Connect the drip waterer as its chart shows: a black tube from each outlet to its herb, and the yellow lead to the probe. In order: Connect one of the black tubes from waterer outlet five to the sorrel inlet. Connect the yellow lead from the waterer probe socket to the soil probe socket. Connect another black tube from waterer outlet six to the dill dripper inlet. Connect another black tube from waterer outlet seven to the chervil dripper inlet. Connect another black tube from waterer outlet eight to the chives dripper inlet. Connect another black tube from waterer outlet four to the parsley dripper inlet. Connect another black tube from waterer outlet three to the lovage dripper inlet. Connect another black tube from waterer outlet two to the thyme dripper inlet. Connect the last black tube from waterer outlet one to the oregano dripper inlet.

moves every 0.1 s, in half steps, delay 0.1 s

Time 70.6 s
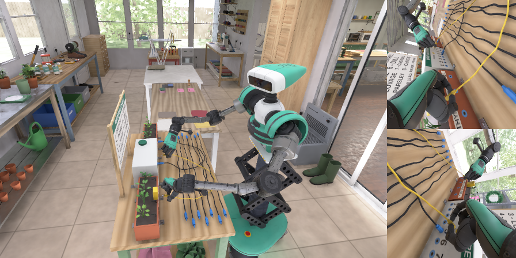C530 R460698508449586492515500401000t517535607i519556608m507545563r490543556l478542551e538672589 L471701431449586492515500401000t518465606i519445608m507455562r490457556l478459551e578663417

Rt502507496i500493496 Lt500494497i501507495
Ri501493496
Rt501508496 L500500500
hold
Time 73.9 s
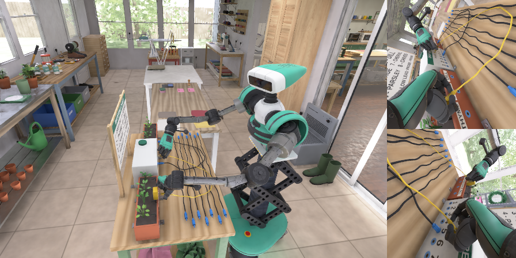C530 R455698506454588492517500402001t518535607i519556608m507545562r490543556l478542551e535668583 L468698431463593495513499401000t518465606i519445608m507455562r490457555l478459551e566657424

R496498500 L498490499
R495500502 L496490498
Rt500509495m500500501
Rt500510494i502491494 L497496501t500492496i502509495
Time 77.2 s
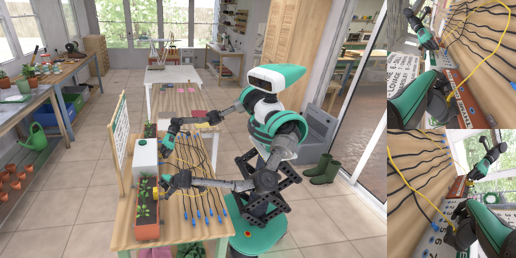C530 R458697506439579490516500401008t518530607i518563608m507543569r490541560l478541554e540676591 L470695431443581491515499401009t518471607i519438608m507457568r490459559l478461554e583664415

R519498502496500518500 L521492503497498527500m500499505r500501505l500500502
R506500501m500501503 L508498501500500511500r500501505l500500502
Rr500500502l500500502 Lr500500502
R497500501500500500500 L498502499r500500501l501500502
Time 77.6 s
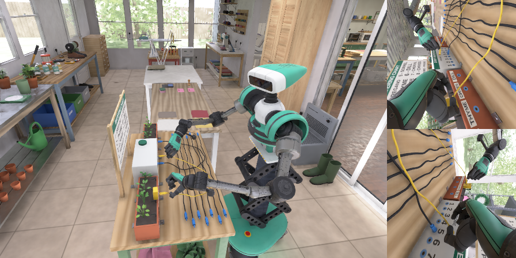C530 R461696507430571489516500401008t518531607i518563608m507544574r490540565l479539558e543678595 L474693431430570489515500401008t518470607i518437608m507456574r490460565l478461558e591666412

R500498500t500503500i500497500 Lt500497500i500503500
Rt500505500i501495500 Lt500495500i501505500
Ri501495500 Ll500500501
Ri501495500 Lt500497500i501505500
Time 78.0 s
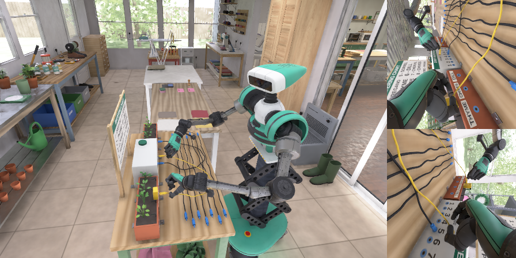C530 R461696507430571489516500401003t518534607i519560608m507544574r490540566l478539559e543678595 L474693431430570489515500401003t518466607i519441608m507456574r490460566l479461559e591666412

Ri500495500 Li500505500
Rt500501500i500495500 Lt500498499i500505500
Rt500502499i500495499 Lt500498500i500505500
Rt500503499 Lt500497500
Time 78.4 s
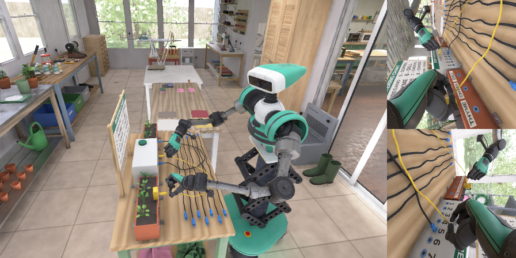C530 R461696507430571489516500401000t518536607i519554608m507544574r490540566l478539559e543678595 L474693431430570489515500401000t518464606i519447608m507456574r490460566l479461560e591666412

Rt500503500 Lt500497500
R500500500t500504500i500499500 L500500500t500496500
R500502500t500504500 Lt500495499
R502504501t500502499i500498499 L500502500t500498498i501503498
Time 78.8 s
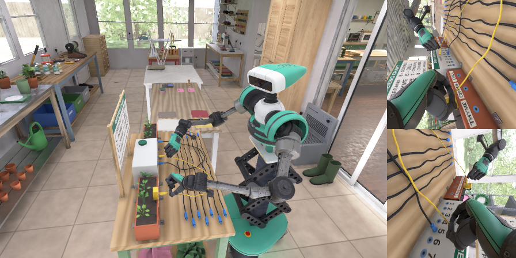C530 R460696507430571489516500401000t518540607i519552608m507544574r490540566l478539559e543678595 L474693431430570489515500401000t518461607i519448608m507456574r490460566l479461560e591666412

R502504501t500502498i501497498m500500498r500500498l500500498 L502504501t500498498m500500498r500500498l500499498
R502508501i501496498m500500497r500500497 L502510501m500500497r500500497l501500497
R500510500m500500497r500500497l501500497 L502512501m500500497r500500497l501500497
R500512500m500500497r500500497l501501498 L500512500t501494497i501506496m500500497r500499498l500500498
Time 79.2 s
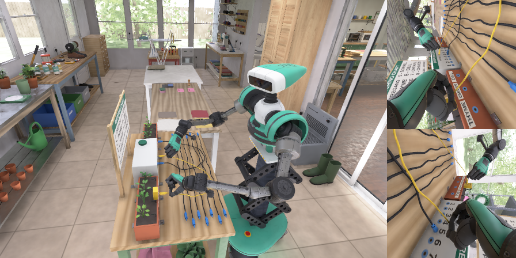C530 R461698507430571489516500401000t517540606i520551608m507544572r490540564l478539558e544679595 L474695431430570489515500401000t517460606i520449608m507456572r490460564l479461557e591666412

R498510499t502510494i502491494r500501498 L498510499t502486492i502513491m500500497r500499498l500499498
R496506500t503517489i503484489m500500497r500501498l500501498 L496506500t503480486i504519485m500500497r500500497l500499498
R492502499t504521485i505482485m500500497r500500497l500500498 L494502499t504479485i504519485m500500497r500500497l500499498
R490500498m500500497r500500497l500500498 L490500498m500500497r500500497l500499498
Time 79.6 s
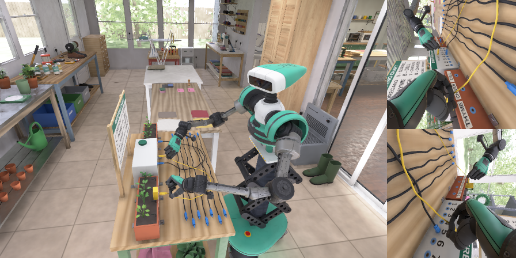C530 R460699507430571489516500401000t517540606i519550607m507544568r490541561l479540555e543679594 L473696431430570489515500401000t517459606i520450607m507456568r490459561l479460555e590667413

R489500500m500500497r500501497l500501498 L490500498m500500497r499499497l500499498
R489498500t504521485m500500497l500501498 L489498500t504479485m500500497l500499498
R489498500r500501498l500501498 L490496498r500499498l500499498
R490498498m500501498r500501498 L490498498m500499498
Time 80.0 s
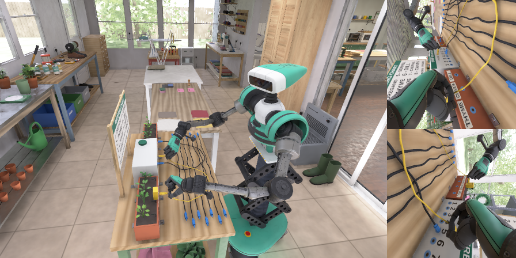C530 R459699507430571489516500401000t517541606i519550607m507544565r490542558l478541552e543678594 L472696431430571489515500401000t517459606i520450607m507456564r490459557l478458552e589667414

Lr500499499
Rl500500499
Lr499499499
hold
R491498500 L490498498
